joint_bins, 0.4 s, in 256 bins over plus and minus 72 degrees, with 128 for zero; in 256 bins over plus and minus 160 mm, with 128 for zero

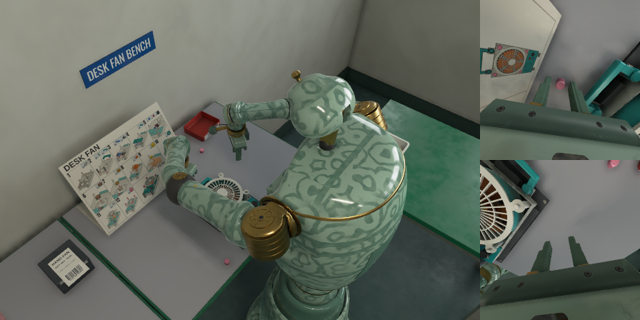R joints 61 27 -63 100 106 -130 54, 463 -122 108, 0 -2 -100, 83 -56 1, 34. L joints 81 4 -104 46 111 -81 -7, 573 69 16, -1 1 -100, -97 -25 0, 34. Torso joints 329. Base. Camera -190 639 1231, 42 -50 -76, -77 -64 0

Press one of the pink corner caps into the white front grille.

128 128 128 128 128 128 128 78 128 129 128 129 127 129 128 21 128 128 128 128
